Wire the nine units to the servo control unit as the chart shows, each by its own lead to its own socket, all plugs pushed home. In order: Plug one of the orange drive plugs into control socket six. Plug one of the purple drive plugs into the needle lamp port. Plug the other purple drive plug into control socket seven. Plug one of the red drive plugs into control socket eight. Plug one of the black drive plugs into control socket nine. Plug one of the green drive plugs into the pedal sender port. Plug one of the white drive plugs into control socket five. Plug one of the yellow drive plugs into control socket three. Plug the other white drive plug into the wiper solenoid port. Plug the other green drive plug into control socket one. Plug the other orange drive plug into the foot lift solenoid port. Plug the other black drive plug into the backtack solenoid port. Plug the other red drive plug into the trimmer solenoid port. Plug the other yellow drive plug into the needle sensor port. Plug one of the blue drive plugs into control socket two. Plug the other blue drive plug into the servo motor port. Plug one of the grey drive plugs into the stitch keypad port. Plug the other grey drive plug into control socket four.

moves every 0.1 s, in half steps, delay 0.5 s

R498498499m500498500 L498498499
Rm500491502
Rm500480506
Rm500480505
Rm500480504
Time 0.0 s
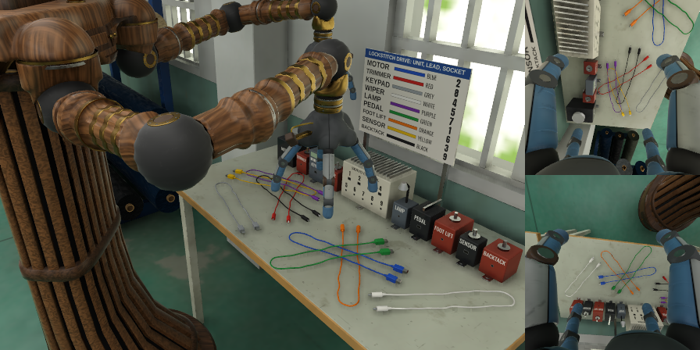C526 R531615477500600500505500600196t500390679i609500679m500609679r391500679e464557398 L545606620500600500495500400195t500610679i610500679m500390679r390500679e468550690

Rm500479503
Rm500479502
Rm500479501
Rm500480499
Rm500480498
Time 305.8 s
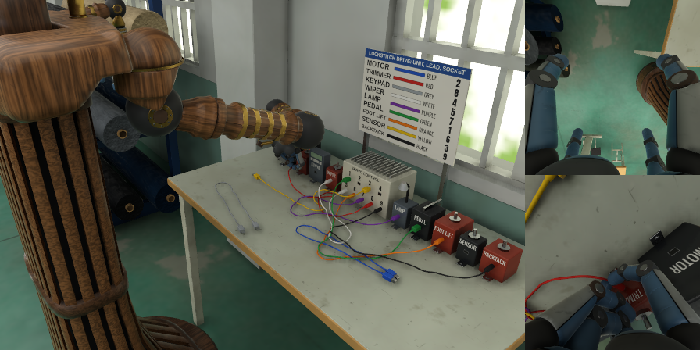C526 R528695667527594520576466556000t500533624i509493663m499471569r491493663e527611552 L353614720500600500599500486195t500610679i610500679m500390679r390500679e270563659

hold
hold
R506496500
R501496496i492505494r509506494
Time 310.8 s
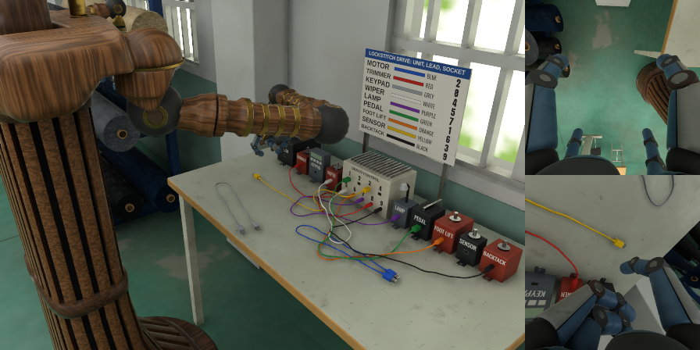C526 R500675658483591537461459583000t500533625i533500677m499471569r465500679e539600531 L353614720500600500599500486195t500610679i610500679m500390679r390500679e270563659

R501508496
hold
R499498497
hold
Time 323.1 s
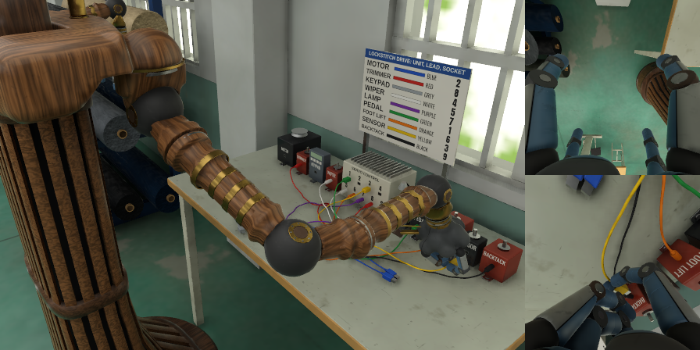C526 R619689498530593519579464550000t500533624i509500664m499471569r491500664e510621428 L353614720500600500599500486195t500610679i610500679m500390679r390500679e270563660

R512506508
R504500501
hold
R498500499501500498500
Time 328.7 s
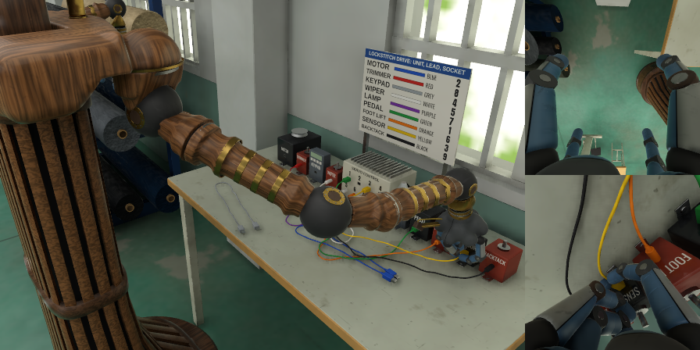C526 R639695515527594519577467554000t500533624i510490663m499471569r491491663e529617453 L353614719500600500599500486195t500610679i610500679m500390679r390500679e270563660

R503498503
R500500500
R497500497
R493500496
R491500495i495502497r506502496
R492500493e496498492
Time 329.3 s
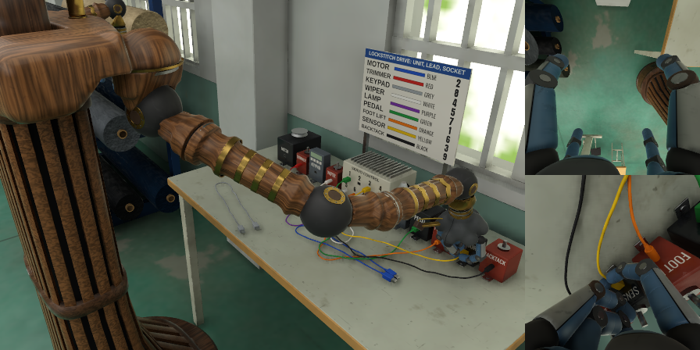C526 R639695515527594520577467554000t500533624i510490663m499471569r491490663e528617452 L353614720500600500599500486195t500610679i610500679m500390679r390500679e270563660

R490500492e496496492
R492500493
hold
Ri497499498r504499497
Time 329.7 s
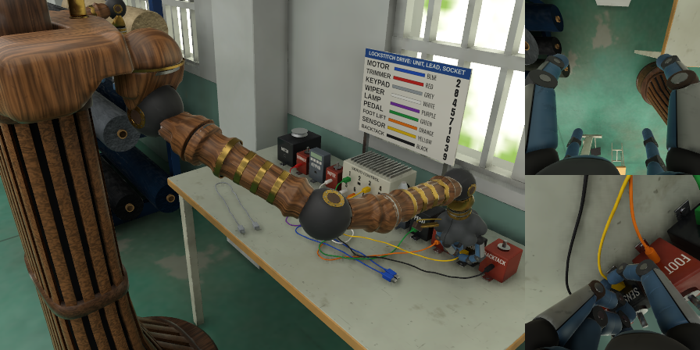C526 R637695515528594520577466554000t500533625i509494663m499471569r490494663e527618450 L353614720500600500599500486195t500610679i610500679m500390679r390500679e270563659

Rr503500498
hold
hold
Ri502500500r498500500
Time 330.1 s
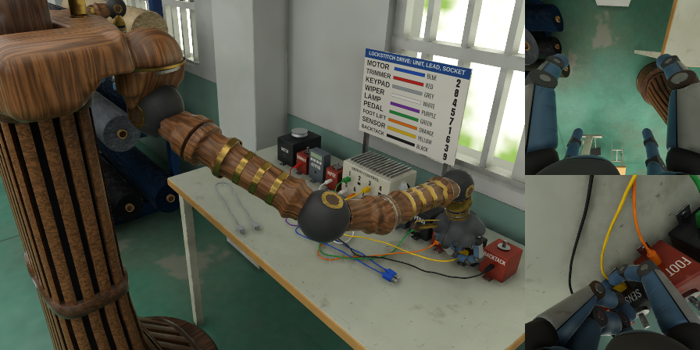C526 R637695514528594520577466554000t500533624i509495663m499471569r491495663e526618449 L353614720500600500599500486195t500610679i610500679m500390679r390500679e270563659

Ri502503500r498503500
hold
Ri502503500r497502501
Ri503502501
Rr497500502
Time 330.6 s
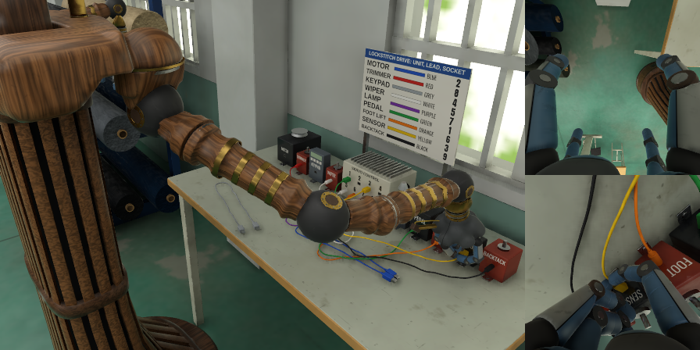C526 R636695514528594520577466554000t500533624i510495663m499471569r491495663e526618449 L353614720500600500599500486195t500610679i610500679m500390679r390500679e270563659

Ri503500502r497499502
Ri504500503r496501503
Ri504501503r496502503
Ri504501502r496502503
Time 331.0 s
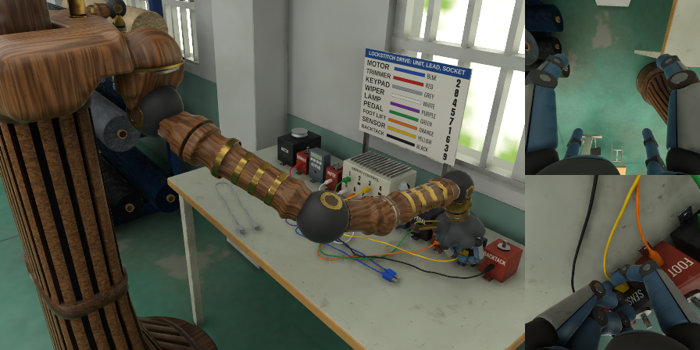C526 R636695513528594520577466554000t500533625i512498663m499471569r488497663e526618449 L353614720500600500599500486195t500610679i610500679m500390679r390500679e270563659

Ri504501502r496502502
Ri504501502r496501502
R496496499i505501503r495501503
R491486495i505500503r495500503
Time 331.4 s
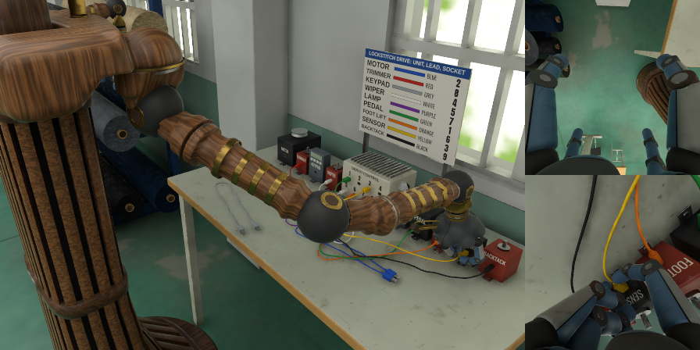C526 R636695513528594520577466554000t500533624i516499666m499471569r485498666e526618449 L353614720500600500599500486195t500610679i610500679m500390679r390500679e270563659

R483472488i505500503r495500503
R464448480502504501500i505500502r495500503
R445428476502508501500i504500502r495500503e472480438
R427424480500514500500r495500502
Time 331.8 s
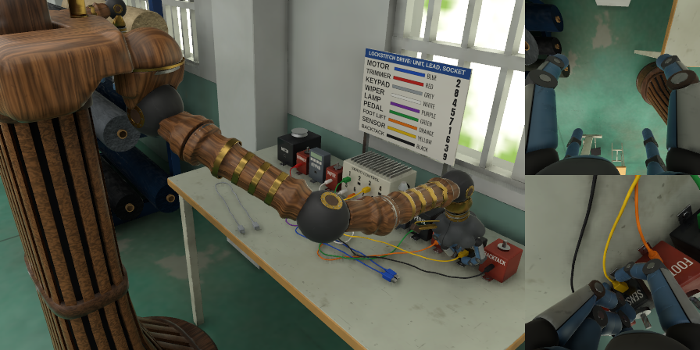C526 R636695513528594520577466554000t500533625i521500669m499471569r480500669e526618448 L353614720500600500599500486195t500610679i610500679m500390679r390500679e270563659

R418432488500524500500r496500502
R426450495502536501500i501500501
R440468497502544501500i501500501
R454484500501548498500i501500501r499500501e488510492
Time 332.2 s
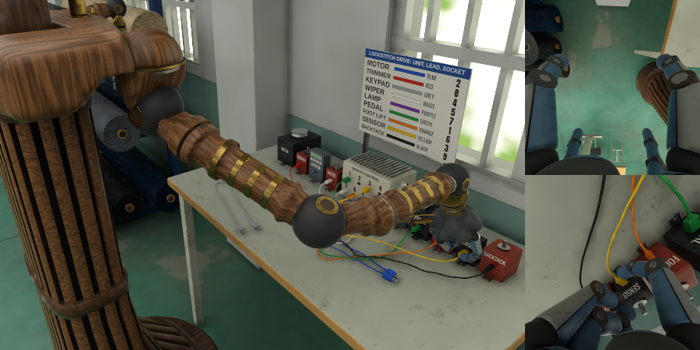C526 R627683509529594519579465550000t500533624i527500672m499471569r473500673e521616439 L354614720500600500599500486195t500610679i610500679m500390679r390500679e270563659

R464492501501550498500i501500501r499500501e497512503
R470494501500550500500i501500501r499500501e503514511
R473496500500550500500i501500501r499500501e506516519
R475498500499550497500i501500501r499500501e508518521
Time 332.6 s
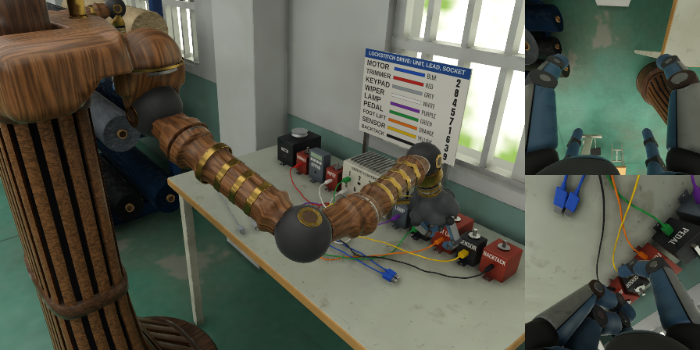C526 R613674508534593512588464530000t500533625i528500673m499471569r471500674e513616429 L353614720500600500599500486195t500610679i610500679m500390679r390500679e270563659

R474500502499548497500i501500501r499500501e512518527
R474500502499548497500i501500501r499500501e513518530
R475500500499550497500i501500501r499500501e515518532
R470504501498550499500i501500501r498500501e516518535
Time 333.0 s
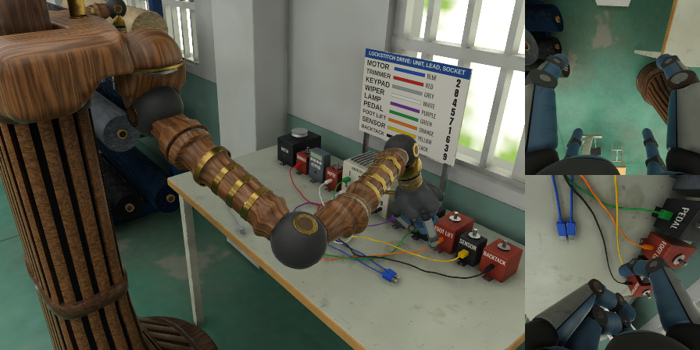C526 R607672508538593499593462495000t500533625i529500674m499471569r469500675e513619430 L353614720500600500599500486195t500610679i610500679m500390679r390500679e270563660

R465506499496550499500i501500501e514518534
R454510500496548499500i501500501r498500501e514504521
R442518498498546499500i501500501r499500501e515484507
R432530497498536499500i501500501e512466489
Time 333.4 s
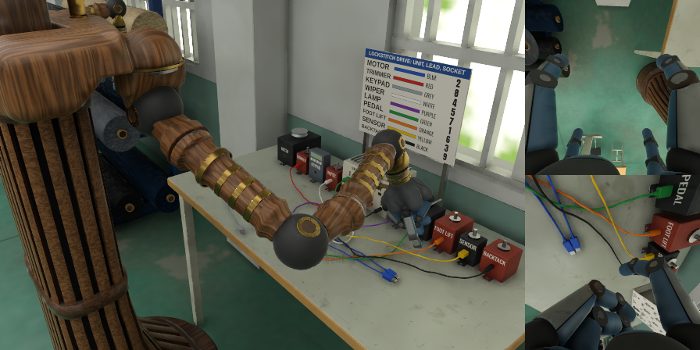C526 R601672508537592485584460462000t500533625i530500675m499471569r468500677e514624435 L353614720500600500599500486195t500610679i610500679m500390679r390500679e270563660

R428542495498524499500i501500501r499500501e509458480
R447550493499514502500i501500501e507468485
R474550496i501500501e501492496
R490536497501502503500i501500501e497508503
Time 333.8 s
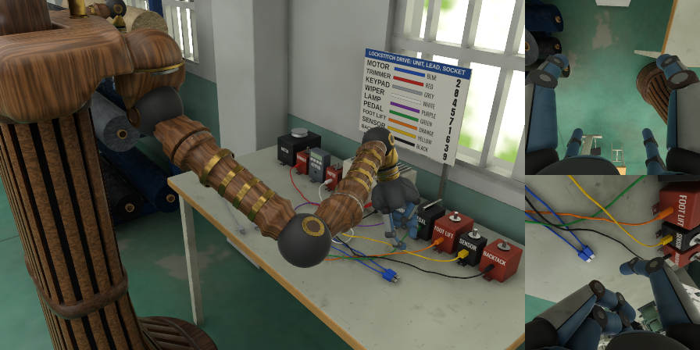C526 R591675507530591471564459435000t500533624i532500676m499471569r466500678e517625439 L353614720500600500599500486195t500610679i610500679m500390679r390500679e270563659

R496522499i501500501e497510503
Ri501500501
hold
hold
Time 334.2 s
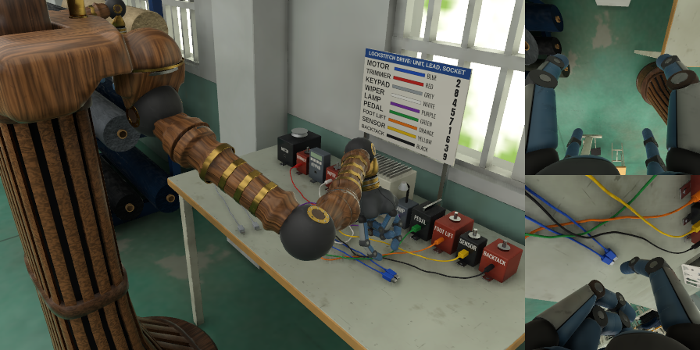C526 R580685507526591467555458428000t500533625i533500678m499471569r465500679e517619436 L353614720500600500599500486195t500610679i610500679m500390679r390500679e270563659

hold
R501500498
hold
hold
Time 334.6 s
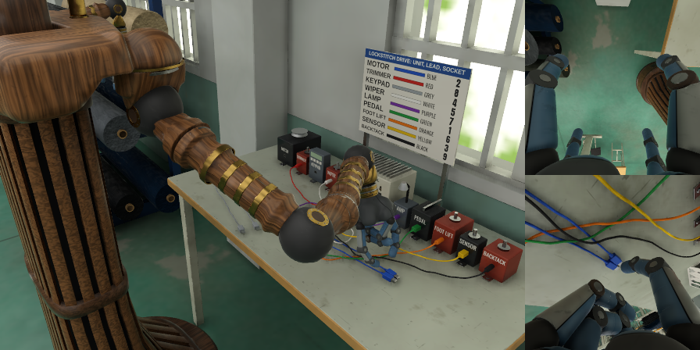C526 R580688507526591467555458428000t500533624i535500679m499471569r465500679e517620436 L353614720500600500599500486195t500610679i610500679m500390679r390500679e270563659

hold
R486508498
R473520498
R463532498
R458540499
R473542498e489518501
R489538496
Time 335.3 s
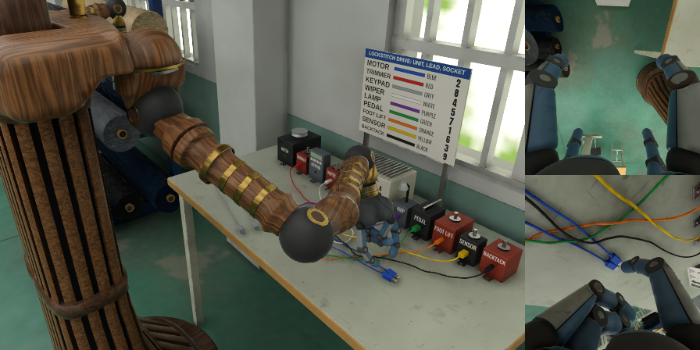C526 R579688507526591467555458428000t500533625i535500679m499471569r465500679e516621435 L353614720500600500599500486195t500610679i610500679m500390679r390500679e270563659

R497524489
R496510480
R494502475
R490502472r499500501
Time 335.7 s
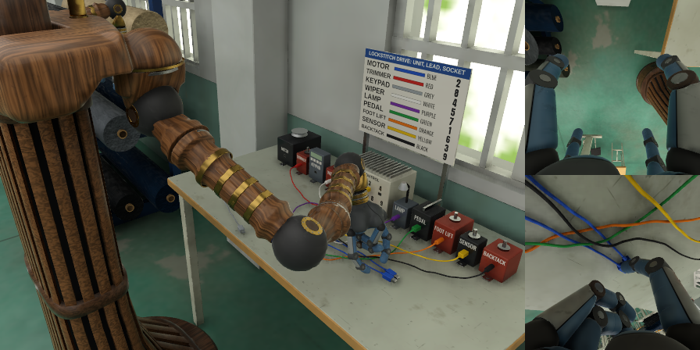C526 R572696507526591467555458428000t500533624i535500679m499471569r465500679e512626434 L353614720500600500599500486195t500610679i610500679m500390679r390500679e270563659

R487502468
R485500468r498500501
R488494477r497500501e490490484
R494484487i501499501r496499502e505480491
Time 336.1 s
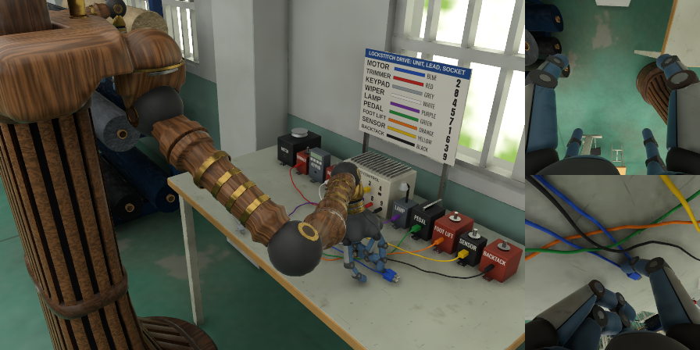C526 R571700504526591467555458428000t500533625i535500679m499471569r466500678e510627432 L353614720500600500599500486195t500610679i610500679m500390679r390500679e270563659

R506468502r498499501e529456501
R514454515i499500500r501500500e542448512
R513456517i499501499e534462513
R507468511
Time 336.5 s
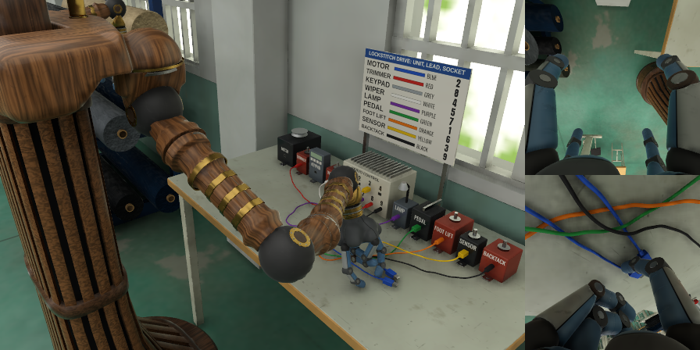C526 R568700498526591467555458428000t500533624i535500679m499471569r465500679e506626427 L353614720500600500599500486195t500610679i610500679m500390679r390500679e270563660

R504480501r501500499
hold
R501500498
hold
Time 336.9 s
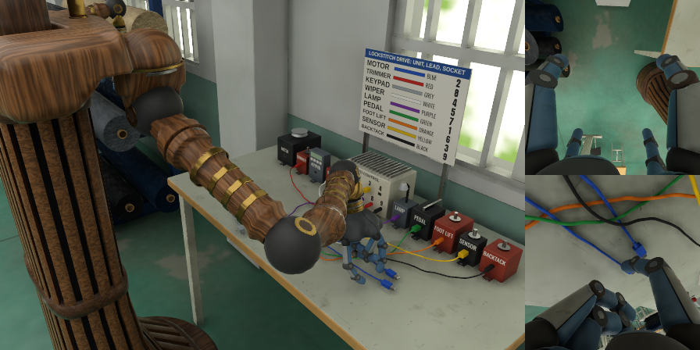C526 R570692500526591467555458428000t500533625i535500679m499471569r464500680e512617428 L353614720500600500599500486195t500610679i610500679m500390679r390500679e270563660

hold
hold
hold
R506510494
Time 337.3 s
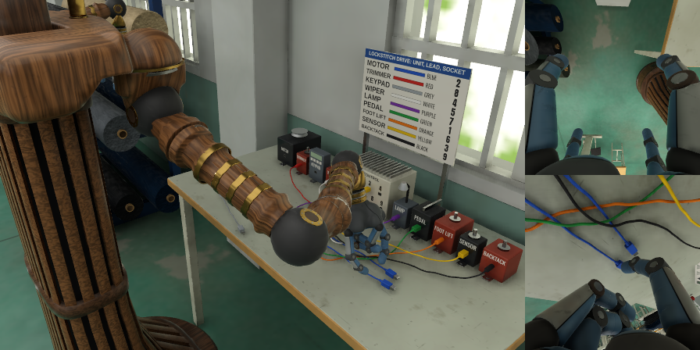C526 R571689501526591467555458428000t500533625i534500679m499471569r465500679e513616428 L353614720500600500599500486195t500610679i610500679m500390679r390500679e270563660

R512520489500498500500
R514532488
R511538491
R506532494500500500500
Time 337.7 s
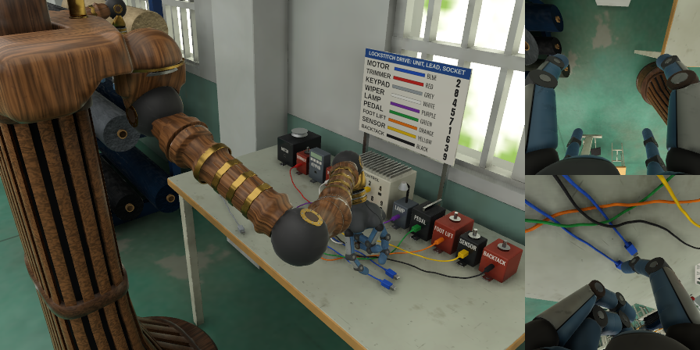C526 R571690501526591467555458428000t500533625i534500679m499471569r465500679e513616428 L353614720500600500599500486195t500610679i610500679m500390679r390500679e270563660

R501520496e501504504
R498510499
hold
hold
